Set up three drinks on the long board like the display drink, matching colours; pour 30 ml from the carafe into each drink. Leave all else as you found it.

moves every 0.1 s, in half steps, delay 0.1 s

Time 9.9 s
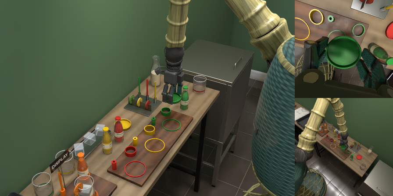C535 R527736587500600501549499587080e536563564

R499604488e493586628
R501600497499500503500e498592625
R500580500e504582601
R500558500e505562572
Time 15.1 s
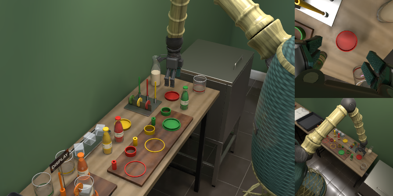C535 R532752649500600499533501595102e540587601

R499570498
R499546496
R501520497
hold
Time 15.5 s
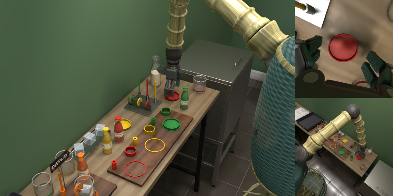C535 R532766650500600500533500595102e540596606

hold
hold
hold
R501508497
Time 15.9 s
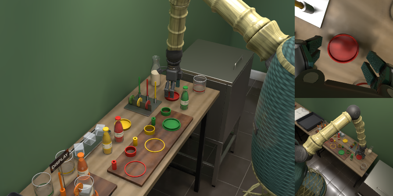C535 R532766650500600500533500595102e540596607

R501516497
R501520497
R499520498
R501514497
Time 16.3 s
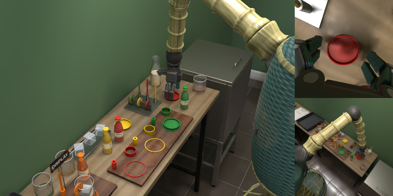C535 R532769649500600500533500595102e540599608

R501506497
hold
R500500500
R500500500500500500472
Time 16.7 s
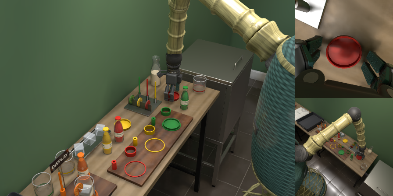C535 R532771649500600500533500595102e540600609

hold
hold
hold
hold
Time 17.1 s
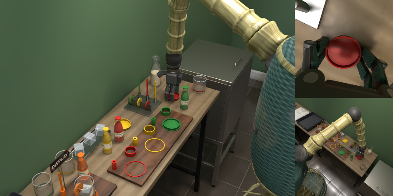C535 R532771649500600500533500595080e540600609

hold
R501474497
R497448492500500500490
R493428471500502500500
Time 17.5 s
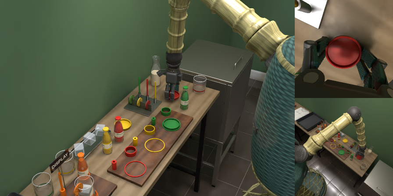C535 R532766649500600500533500595080e540596607

R483424446
R475442420502502499500e472446427
R468468403499504498500
R465488398499504498500
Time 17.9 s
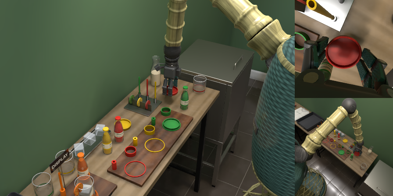C535 R527754634500600500535500594080e536584593

R465498398499504498500
R469498398500504500500
R468496396498504501500
R464494394498504501500
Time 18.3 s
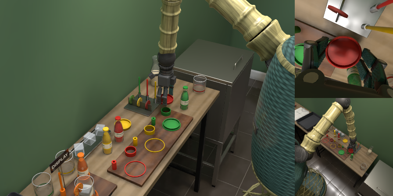C535 R520753612500600501538499593080e531580581

R464496394e468490432
R467498397500502500500e471492428
R465498395498504501500e473492429
R465496395498504501500e474492426
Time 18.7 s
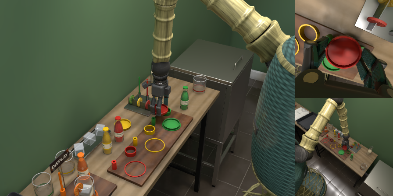C535 R512753589500600501540499592080e524578565

R465494395498504501500e476492422
R465496395e477496416
R465496395499504498500e478496411
R465496395e481498404
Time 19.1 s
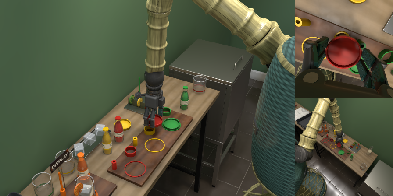C535 R505752566500600501543499590080e518577546

R465496395498504501500e485500396
R465496398e489502391
R465496398498504501500
R465496395
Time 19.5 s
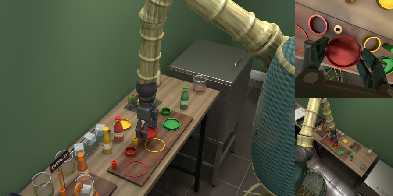C535 R497752544500600500545500589080e516577520

R467496397500504500500
R465496395e510508387
R467502397498502501500e509508421
R471524411498504501500e495520467
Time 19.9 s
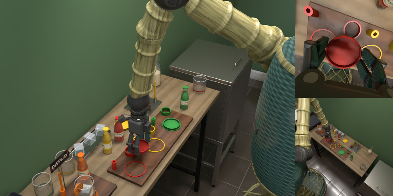C535 R490751521500600501547499588080e517579496

R476548429e479536490
R484556458e471544507
R492550481
R499528496
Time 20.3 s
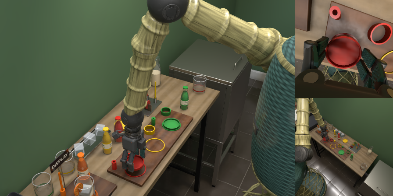C535 R486762510500600500548500588080e512588494

R501508502
hold
hold
R504506502
